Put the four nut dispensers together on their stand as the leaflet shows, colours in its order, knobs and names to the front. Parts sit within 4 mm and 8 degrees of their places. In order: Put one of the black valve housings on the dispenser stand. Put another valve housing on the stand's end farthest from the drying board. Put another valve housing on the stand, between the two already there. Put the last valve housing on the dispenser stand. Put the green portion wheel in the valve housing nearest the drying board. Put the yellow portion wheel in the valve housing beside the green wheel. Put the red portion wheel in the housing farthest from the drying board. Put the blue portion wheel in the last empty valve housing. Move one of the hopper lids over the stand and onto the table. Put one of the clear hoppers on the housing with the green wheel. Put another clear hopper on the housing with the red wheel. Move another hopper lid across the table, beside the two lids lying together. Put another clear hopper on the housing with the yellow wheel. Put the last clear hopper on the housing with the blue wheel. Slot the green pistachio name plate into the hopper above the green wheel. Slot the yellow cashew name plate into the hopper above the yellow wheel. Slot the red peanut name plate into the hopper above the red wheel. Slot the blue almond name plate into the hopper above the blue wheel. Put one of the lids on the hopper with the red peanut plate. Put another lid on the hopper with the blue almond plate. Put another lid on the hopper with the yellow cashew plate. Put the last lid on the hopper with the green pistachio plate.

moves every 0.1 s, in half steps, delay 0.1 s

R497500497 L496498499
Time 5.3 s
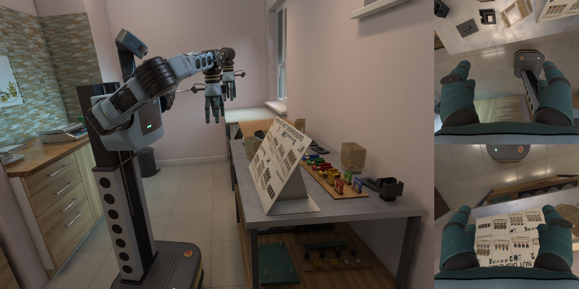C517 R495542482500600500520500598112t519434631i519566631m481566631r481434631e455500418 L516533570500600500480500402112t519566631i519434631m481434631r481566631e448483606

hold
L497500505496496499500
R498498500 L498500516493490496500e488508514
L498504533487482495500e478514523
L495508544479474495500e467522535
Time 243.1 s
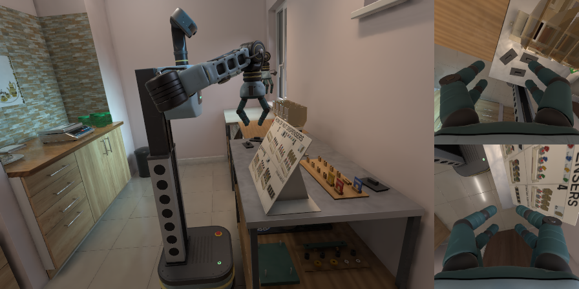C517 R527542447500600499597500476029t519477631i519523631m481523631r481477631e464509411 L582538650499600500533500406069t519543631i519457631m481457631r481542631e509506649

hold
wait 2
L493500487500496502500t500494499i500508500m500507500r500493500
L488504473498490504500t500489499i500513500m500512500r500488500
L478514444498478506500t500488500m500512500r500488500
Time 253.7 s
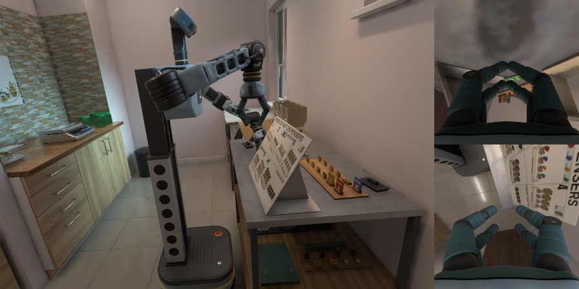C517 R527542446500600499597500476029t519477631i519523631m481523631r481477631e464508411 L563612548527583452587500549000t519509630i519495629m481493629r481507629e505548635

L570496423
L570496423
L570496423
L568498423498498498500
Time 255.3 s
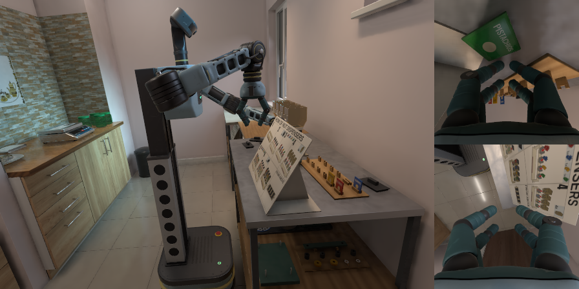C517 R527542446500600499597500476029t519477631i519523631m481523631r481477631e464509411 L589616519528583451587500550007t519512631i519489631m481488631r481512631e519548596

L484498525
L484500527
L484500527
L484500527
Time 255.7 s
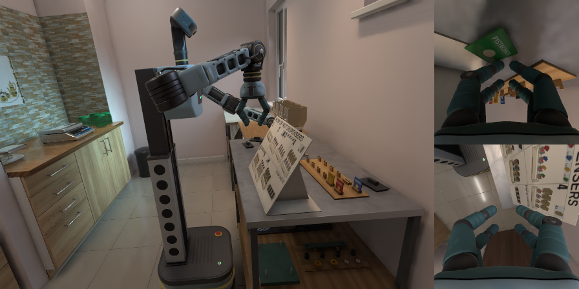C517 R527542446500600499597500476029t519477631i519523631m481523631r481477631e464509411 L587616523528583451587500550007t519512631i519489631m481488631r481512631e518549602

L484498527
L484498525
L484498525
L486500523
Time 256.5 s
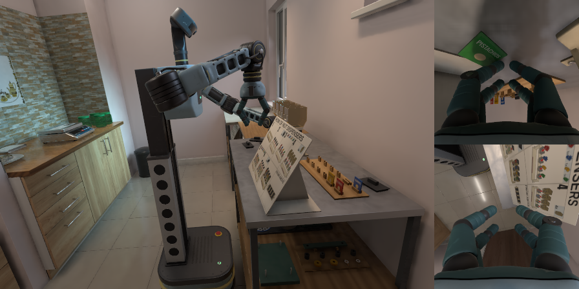C517 R527542446500600499597500476029t519477631i519523631m481523631r481477631e464509411 L583616531528583451587500550007t519512631i519489631m481488631r481512631e516550611

hold
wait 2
L498500504
L500500506
hold
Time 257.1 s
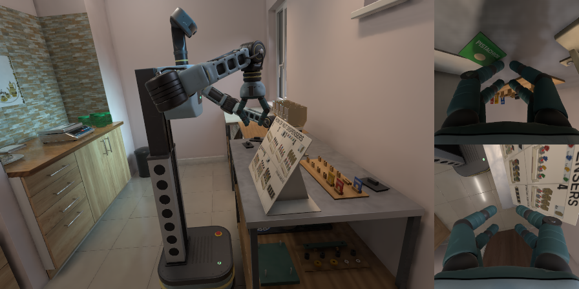C517 R527542446500600499597500476029t519477631i519523631m481523631r481477631e464509411 L583616531528583451587500550007t519512631i519489631m481488631r481512631e516550611

hold
hold
L504498498
L507498492
L504498478500492500500e509494481
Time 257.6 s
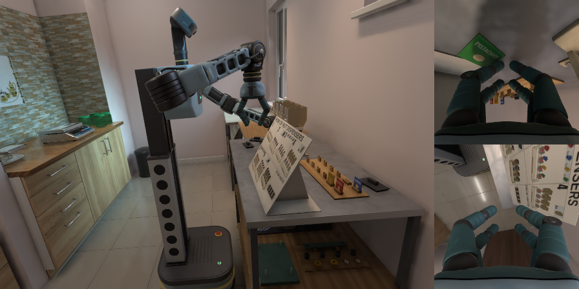C517 R527542446500600499597500476029t519477631i519523631m481523631r481477631e464509411 L583616531528583451587500550007t519512631i519489631m481488631r481512631e516550611

L494498467500484498500
L488498467500476498500
L490498477500472498500
L491498491500470500500
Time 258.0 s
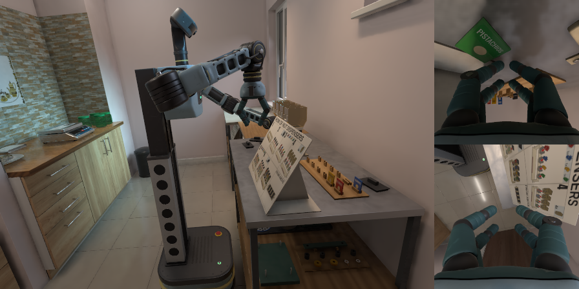C517 R528542446500600499597500476029t519477631i519523631m481523631r481477631e464509411 L584616527532583454583500556007t519512631i519489631m481488631r481512631e517550608

L494500502500470500500
L497500508500470500500
L499500510500470498500
L497498510500470498500
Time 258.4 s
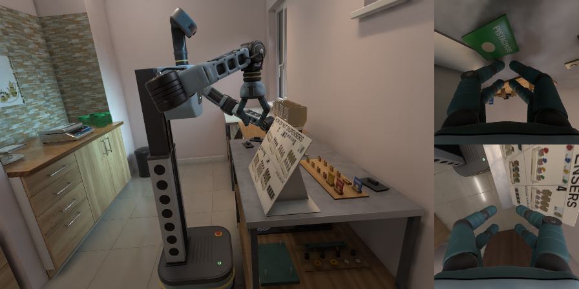C517 R527542446500600499597500476029t519477631i519523631m481523631r481477631e464509411 L583616526539583460572500569007t519512631i519489631m481488631r481512631e515552607

L497498510500470500500
L497500510500470500500
L497500508500470500500
L497500508500470500500
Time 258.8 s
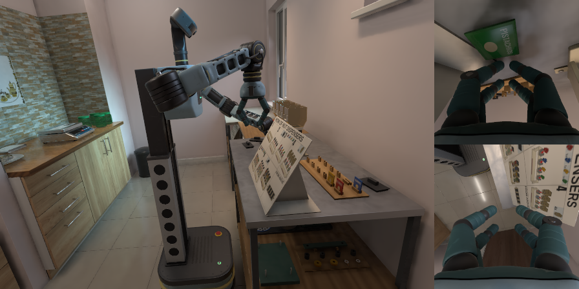C517 R527542446500600499597500476029t519477631i519523631m481523631r481477631e464509411 L583616528545583467560500580007t519512631i519489631m481488631r481512631e514554607

L497500508500470500500
L497500508500470500500
L495500508500474498500
L493500508500482498500
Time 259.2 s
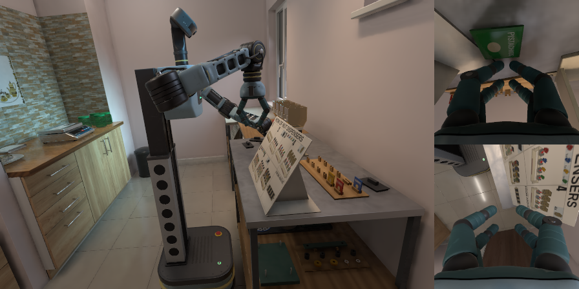C517 R527542446500600499597500476029t519477631i519523631m481523631r481477631e464509411 L583616529550583475545500589008t519512631i519488631m481488631r481512631e512556605

L490500505
L484500505500496500500
L479500506
L475500506
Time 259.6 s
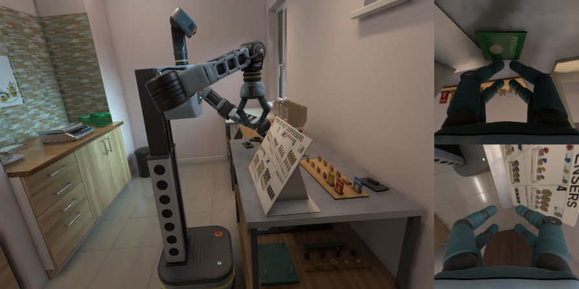C517 R527542446500600499597500476029t519477631i519523631m481523631r481477631e464509411 L582616530552583479538499593007t519512631i519489631m481488631r481512631e511557604

L473500508
L471500508500506500500
L467500508500514500500
L463500507500526500500
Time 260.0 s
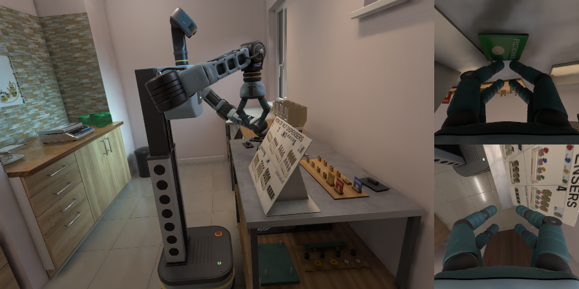C517 R527542446500600499597500476029t519477631i519523631m481523631r481477631e464509411 L578616531552583479538500592007t519512631i519489631m481488631r481512631e509559607

L459500507500536500500
L457500509500542500500e498484550
L455500511500546500500
L455500515500548500500
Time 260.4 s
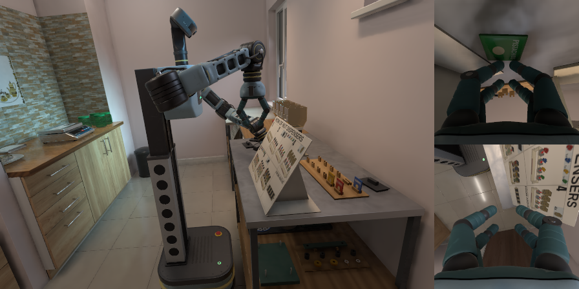C517 R527542446500600500597500476029t519477631i519523631m481523631r481477631e464509411 L571616531548583470553499585007t519512631i519489631m481488631r481512631e508558614

L456500519500550500500
L458500523498550502500
L460500525498550502500
L462500529500548502500
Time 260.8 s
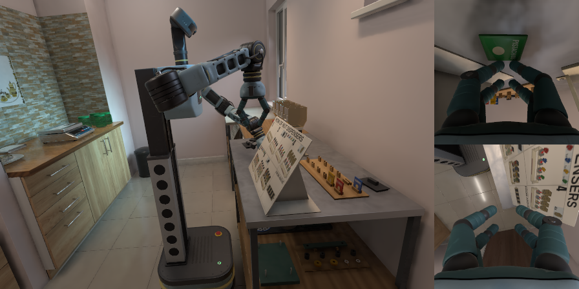C517 R527542446500600500597500476029t519477631i519523631m481523631r481477631e464508411 L564616534538583459574499567007t519512631i519489631m481488631r481512631e507554622

L464500531500544500500
L467500536500536500500e501468542
L471500540500528500500
L475500542
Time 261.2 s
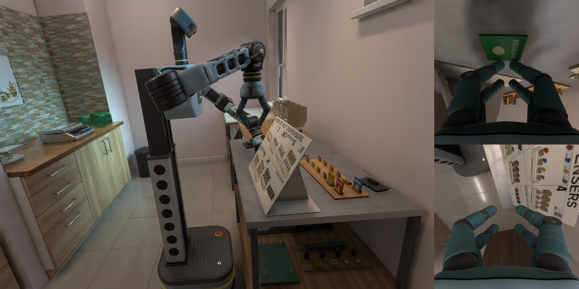C517 R527542446500600500597500476029t519477631i519523631m481523631r481477631e464508411 L558616538527583450589499546007t519512631i519489631m481488631r481512631e507550630

L479500541
L483500535
L488498527i500499500
L491492515i500499501
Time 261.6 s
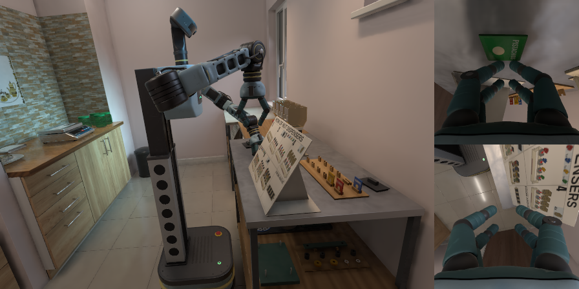C517 R527542446500600499597500476029t519477631i519523631m481523631r481477631e464508411 L554616544523583449592499540007t519512631i519489631m481488631r481512631e505546636

L498484506
L498472500i500500501
L500466498i500501500
L498472500
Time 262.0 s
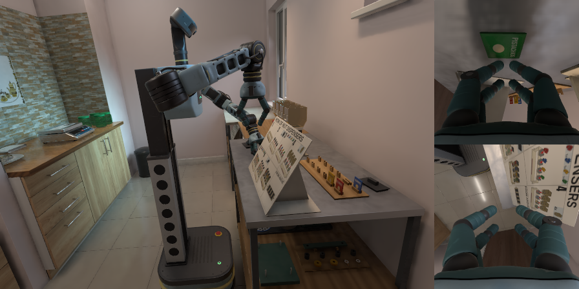C517 R527542446500600499597500476029t519477631i519523631m481523631r481477631e464508411 L554614546523583449592499540008t519512631i519488632m481488631r481512631e504545638

hold
Li500500499
L500498502
hold
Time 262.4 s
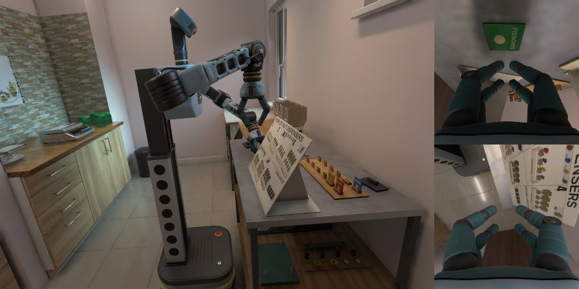C517 R527542446500600499597500476029t519477631i519523631m481523631r481477631e464508411 L554611546523583449592499540007t519512631i519489631m481488631r481512631e505544639

hold
Lt500502501i500497501m500497501r500503501
Lt500515504i500484504m500484504r500516504
Lt500532504i500465504m500465504r500535504
Lt500545500i500453500m500454500r500545500
